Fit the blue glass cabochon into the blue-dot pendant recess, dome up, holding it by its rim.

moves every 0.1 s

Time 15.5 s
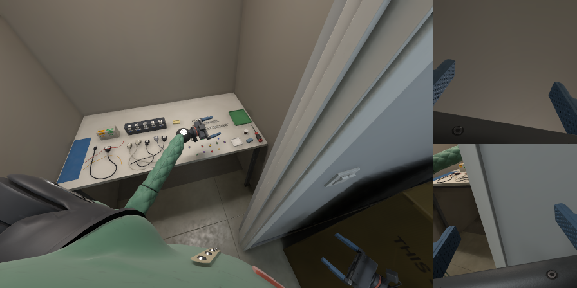C548 R612678279433507574574494567110e571660140 L500663440587507549458460581110e408671296

R500499499 L500498499
L500499499501501502500
L501502500501502504500
L502504501502503507500
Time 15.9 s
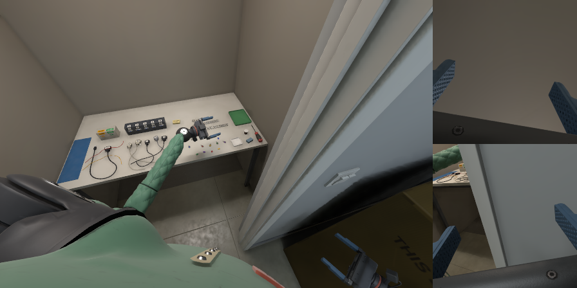C548 R612678279433507574574495567110e571660140 L500664440587509548460459582110e407670297

L503506501503505510500
L503508501503506513500
L504510502504507514500
L504511502504507515500
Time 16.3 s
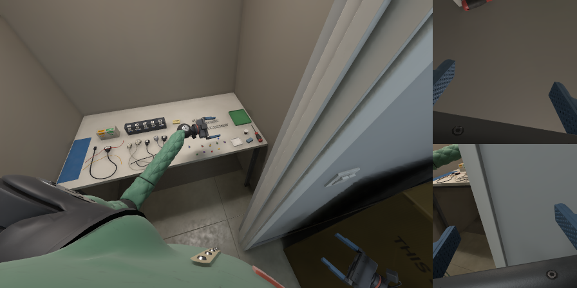C548 R612678279433507574574495567110e572659140 L502668441588523541476448582110e401666304

L504511501504508516500
L503510502504508517500
L504511502504508517500
L504511502504508517500
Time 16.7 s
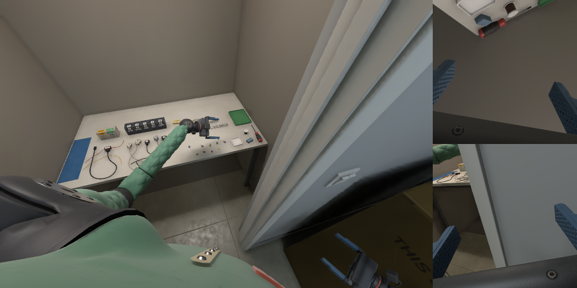C548 R612677279433507574574494567110e572659140 L504673442585540534496441581110e396659313

L503511502504508517500
L503510502505508517500
L503510502505507516500
L503510502504507516500
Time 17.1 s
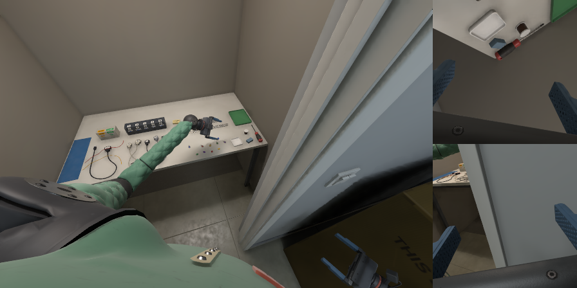C548 R612677279433507574574494567110e572659140 L505678443576559528521438575110e394654322

L503510503504508517500
L502510503504508517500
L503510503504508516500
L503509503505508516500
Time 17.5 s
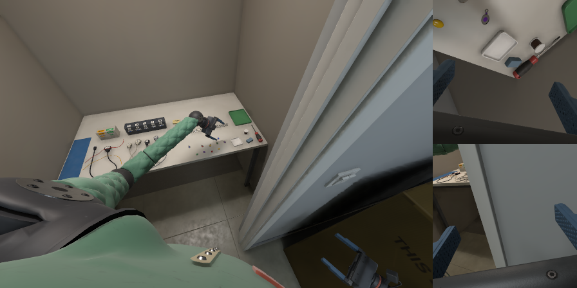C548 R612677279433507574574495567110e571659140 L506683445563574523544441568110e395648330

L502510503505508517500
L501510503504507517500
L501509503504507516500
L502509503504508516500
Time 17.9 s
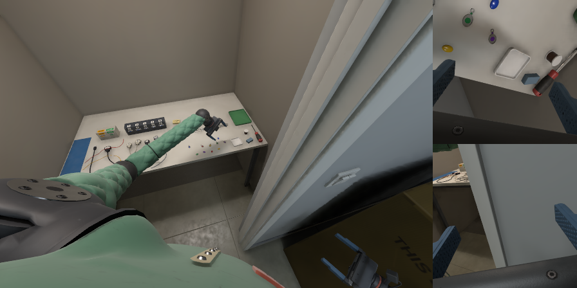C548 R612677279433507574574495567110e571659140 L507688447547585522563450559110e398644338

L502509503505508517500
L502508504505508517500
L501509504504507517500
L501508504504507516500
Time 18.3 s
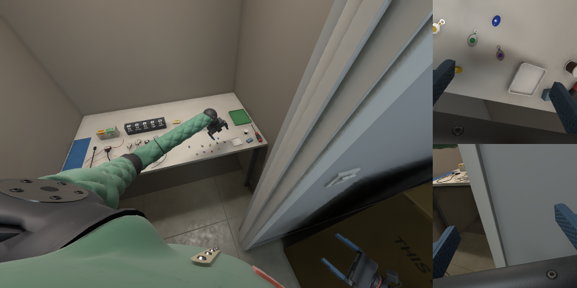C548 R612677279433507574574495567110e571659140 L507693449528593524580464548110e403640345

L502508504505508516500
L501508503505508517500
L502507504504507517500e518490517
L502507504504507516500
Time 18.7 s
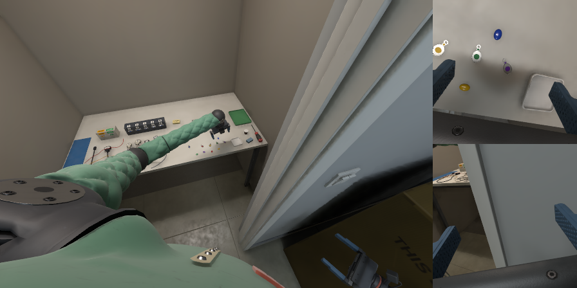C548 R612677279433507574574494567110e571659140 L508696451509596527591481537110e408637351

L501507504504507515500
L501506503504506513500
L500504503503505511500
L500502501502504508500
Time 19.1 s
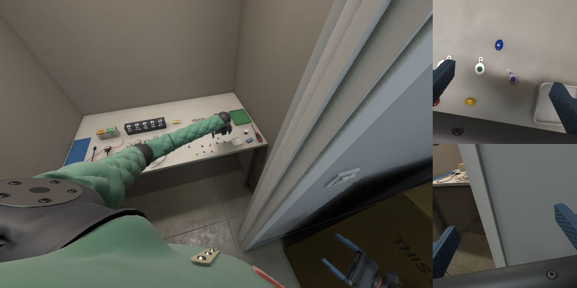C548 R612677279433507574574495567110e571659139 L508699452494595532596496529110e413635355

L500501501502503506500
L500500501
hold
hold
L499498499500500500500
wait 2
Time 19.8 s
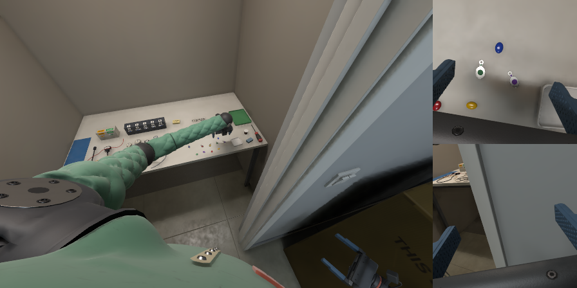C548 R612677279433507574574495567110e571659139 L508700453491594533596500527110e415634356

L499497498
hold
hold
hold
L497503503500500500460
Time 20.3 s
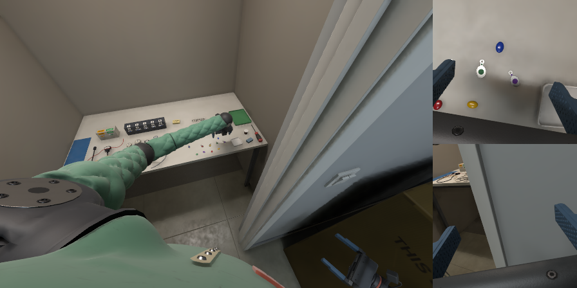C548 R612677279433507574574495567110e571659139 L508699452491594533596500527110e415634356

L495507506500500500460
L493511510500500500460
L493514512500500500460
L491517515500500500460
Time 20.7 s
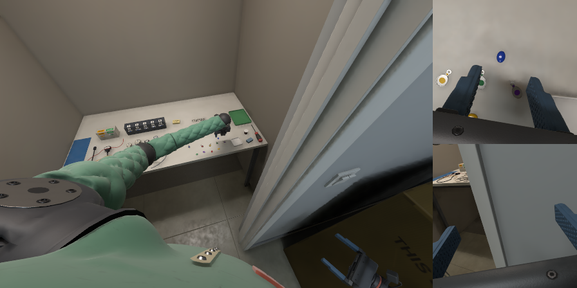C548 R612677279433507574574495567110e571659139 L506704456491594533596500527043e417634356

L490519515500500500478
L491518513
L494516510
L496512505
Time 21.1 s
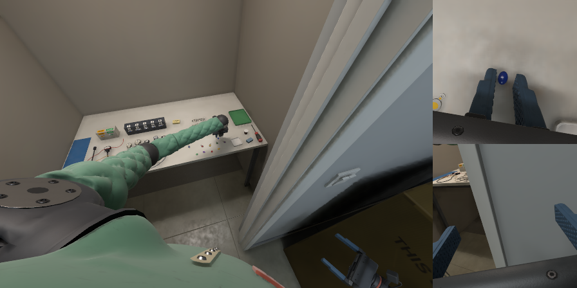C548 R612677279433507574574495567110e571659139 L503711461491594532596500527021e420635356

L498509501
L499506499
L500504499e506498503
L500502499
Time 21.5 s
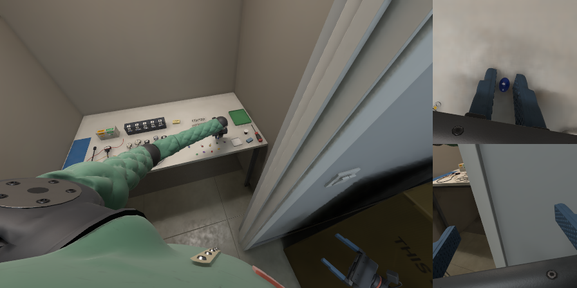C548 R612677279433507574574494567110e571659139 L502716463491594533596500527021e421636356

hold
L499500499
hold
hold
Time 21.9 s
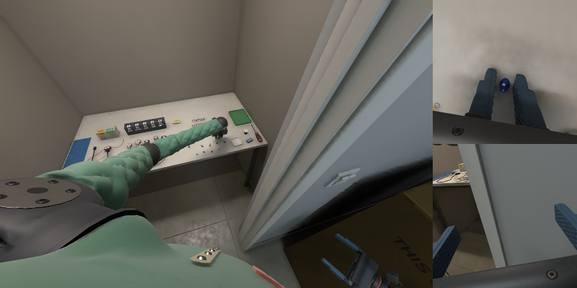C548 R612677279433507574574495567110e571659139 L502716463491594533596500527021e421635356

hold
L500499499
L500500499
hold
hold
L500500499500500500497
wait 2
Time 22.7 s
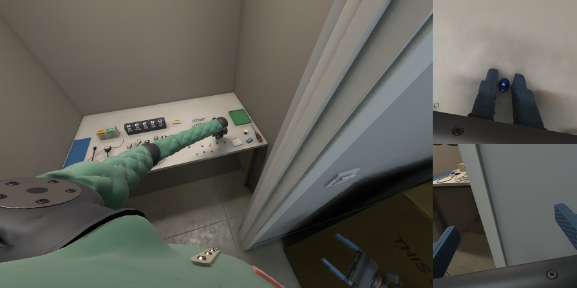C548 R612678279433507574574495567110e571659140 L502716463491594533596500527018e422635357

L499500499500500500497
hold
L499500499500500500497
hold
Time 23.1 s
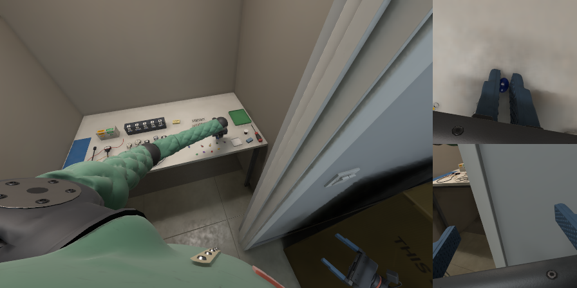C548 R612678279433507574574495567110e571659140 L502716463491594533596500527012e421635357

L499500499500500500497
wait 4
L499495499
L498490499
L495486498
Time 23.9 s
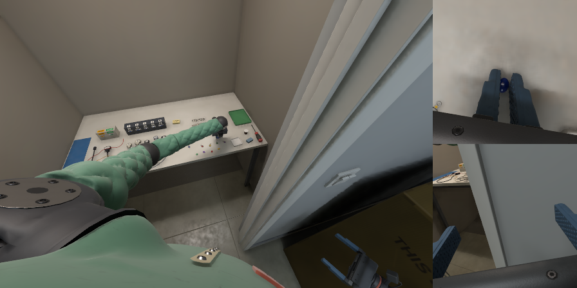C548 R612677279433507574574495567110e571659139 L502714462491594533596500527012e421635356

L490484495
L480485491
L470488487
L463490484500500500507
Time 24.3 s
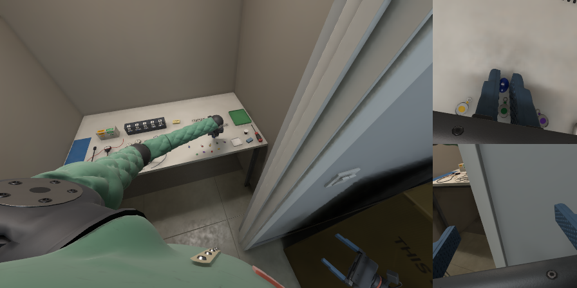C548 R612677279433507574574494567110e571659139 L493709459491594533596500527013e411634354

L461491483
R499499500 L460494482500499500500
L460496482e464493488
L460499483e465492488
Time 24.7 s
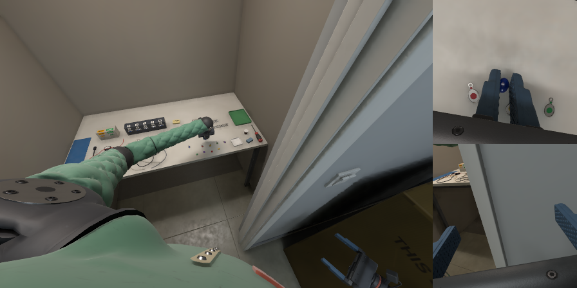C548 R612677279433507574574494567110e571659140 L477708452490594533596500528012e395632349

L461501483e467492487
L463504483
L466504484500499500500
L471504487
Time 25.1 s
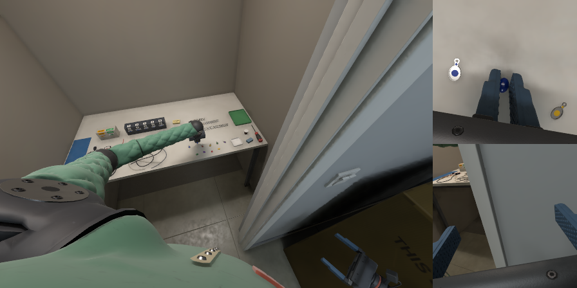C548 R612677279433507574574494568110e572659140 L463710445490594533596500529012e381629342

L477503489
L483502492
L489500494
hold
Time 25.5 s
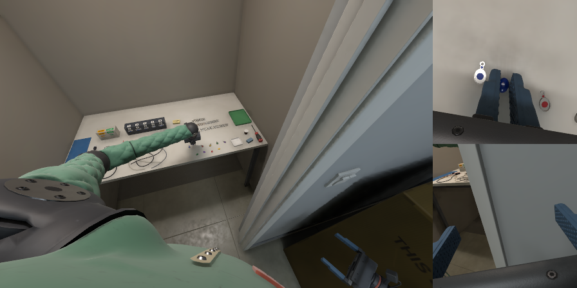C548 R612678279433507574574494568110e572659140 L456711443490594533596500529012e375628339

L499499498
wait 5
L502498499
hold
hold
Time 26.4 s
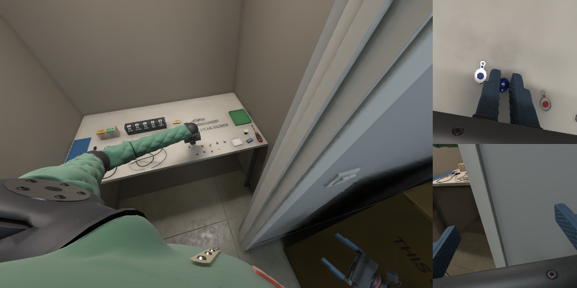C548 R612677279433507574574494567110e572659140 L457711443490594533596500529012e375628339

hold
L497499498
L493501497
L489502496
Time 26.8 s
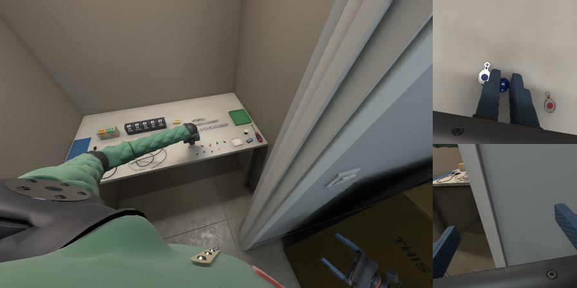C548 R612678279433507574574494567110e572659140 L454712442490594533596500529012e374627338

L487503496
L488503496
L490504496
L494504497
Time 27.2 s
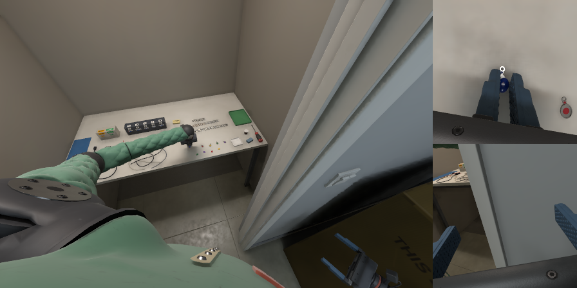C548 R612677279433507574574494567110e572659140 L451714441490594533596500529012e371627336

L498504498
L500503499
L501501499
hold
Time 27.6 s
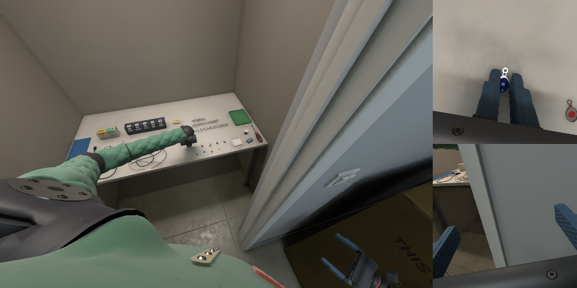C548 R612678279433507574574494568110e572659140 L450716441490594533596500529012e371627336

L501499499
hold
L500499499
L500499499
hold
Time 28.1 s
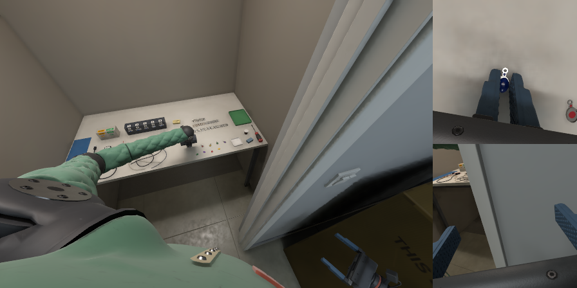C548 R612677279433507574574494567110e572659140 L450716441490594533596500529012e372627336

hold
L500497499
L500496499
hold
L500497499
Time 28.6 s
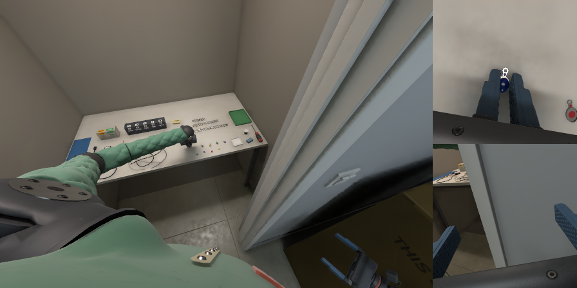C548 R612677279433507574574494567110e572659140 L450715441490594533596500529012e371627336

hold
L500498499
hold
L500499499
hold
L500499499
L501499499
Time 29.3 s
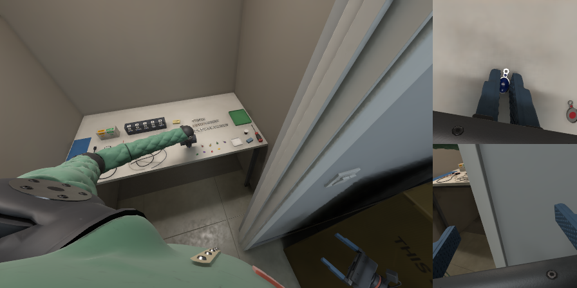C548 R612678279433507574574494567110e572659140 L449716441490594533596500529012e371627336

hold
hold
L500499499
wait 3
L500498499500500500510
L500498499500500500509
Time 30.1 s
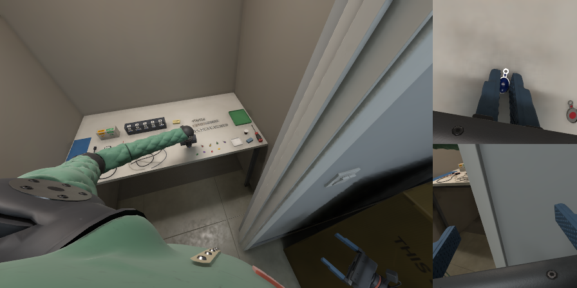C548 R612678279433507574574494567110e572659140 L449716441490594533596500529018e371627336

hold
hold
L501497498
L501492498
L501485498500500500540e497494504
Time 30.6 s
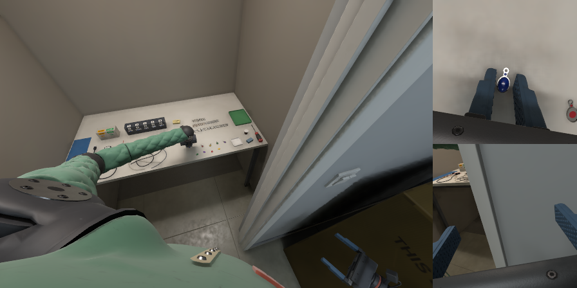C548 R612677279433507574574494567110e572659140 L449715441490594533596500529021e371627336

L501477496500500500540e494490504
L503471491500500500540e491489502
L505467483500500500540
L506466478500500500540
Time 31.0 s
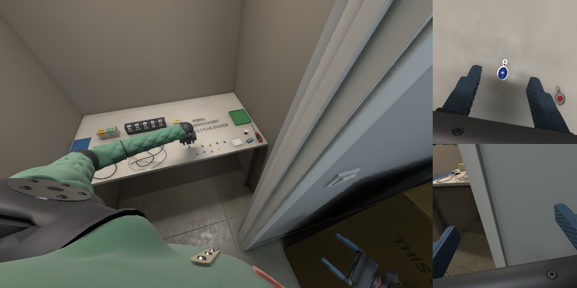C548 R612677279433507574574494567110e572659140 L450705438490594533596500529061e366622336

L507466476500500500540
L506469479500500500540
L505476484500500500540
L504482488500500500521
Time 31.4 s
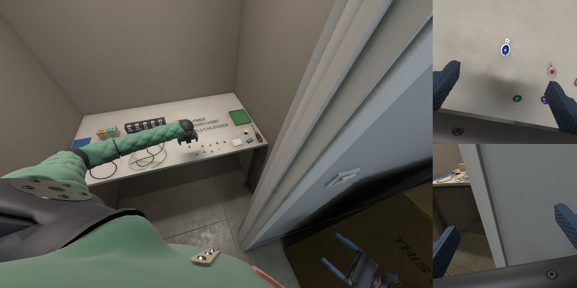C548 R612677279433507574574494567110e572659140 L453694430491594533596500528099e361618335

L503490493
hold
hold
hold
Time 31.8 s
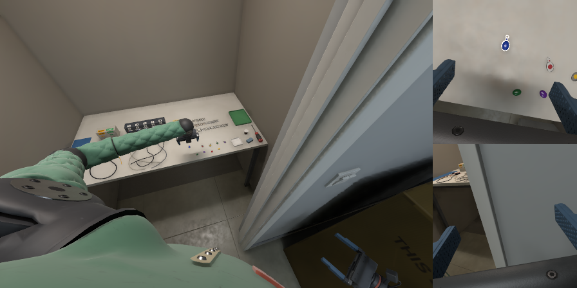C548 R612677279433507574574494568110e572659140 L453691428491594533596500528110e360617334

hold
hold
hold
hold
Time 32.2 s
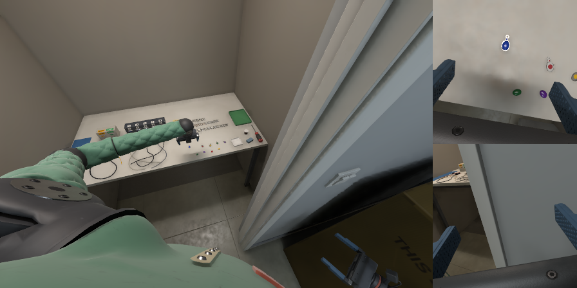C548 R612677279433507574574494568110e572659140 L453691428491594533596500528110e360617334

hold
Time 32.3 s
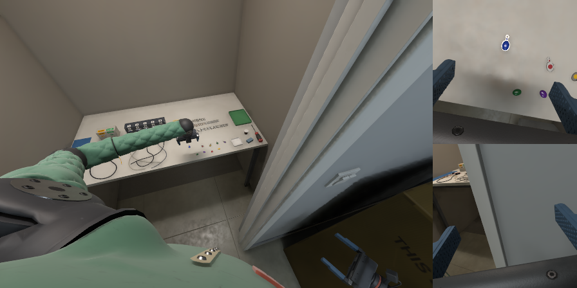C548 R612677279433507574574494567110e572659140 L453691428491594533596500528110e360617334

L500498499
done
